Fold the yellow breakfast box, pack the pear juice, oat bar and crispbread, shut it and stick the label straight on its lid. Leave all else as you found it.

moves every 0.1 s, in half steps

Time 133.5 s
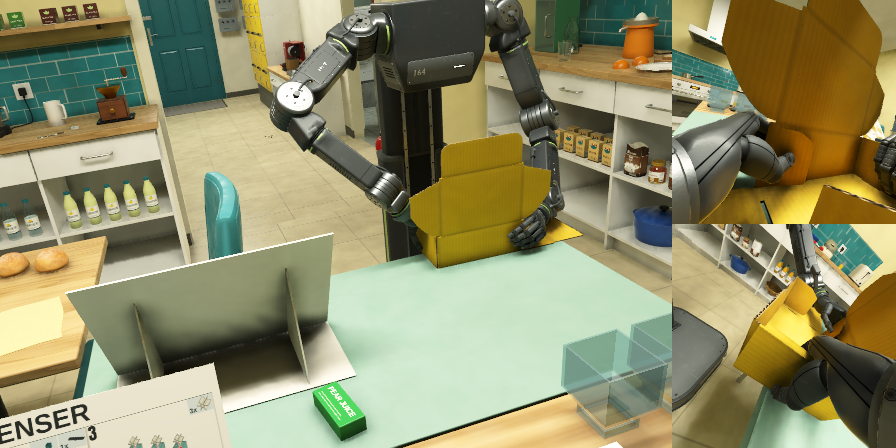C523 R538657565499600508599499516010t512529603i517550605m503552603r489558601l477555592e467564578 L588652555414537465481541589000t516462600i517447604m504452603r490454601l476450592e637606650

R497526505513500504500m500499500r500497500
Rt502504499r500496500 Lt494476485i498523489
Rr500496500
Rt502506499
R495522505t502507498
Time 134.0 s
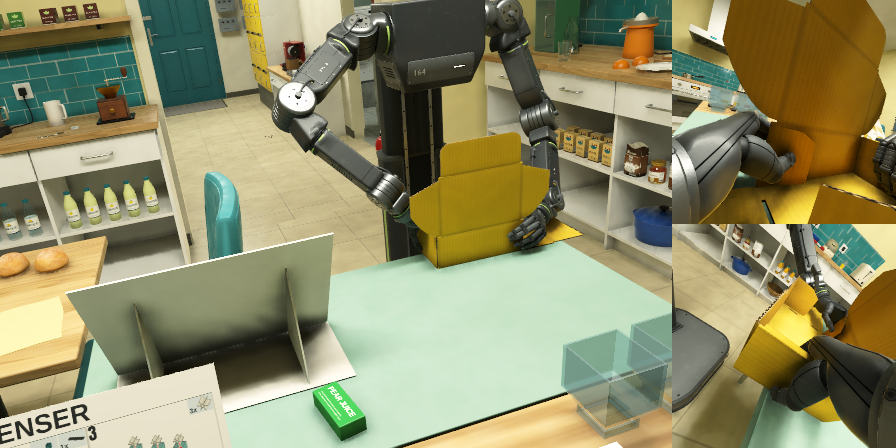C523 R539657565498600509599500517011t512527604i517550605m503551603r490553601l476555592e467565578 L589652555414537464481540589001t516463601i519447604m507452603r490454601l476450592e637606650

hold
Rt502508498
Rt503508498
Rt503509497
Rt503507497i500502500m500502500r500502500l501503500 Lt497482490i498517492m497511494
Rt502498499i500510500m500509501r500509500l501509500 Lt498493497i500506498m499504498
Rt502489500i500516500m500515501r500512501l502512500 Lt500501500i501500500m501500500l500499500
Rt502479501i500520501m500519502r500517501l501517500 Lt500502500i501499500m502499500r500498500l500498500
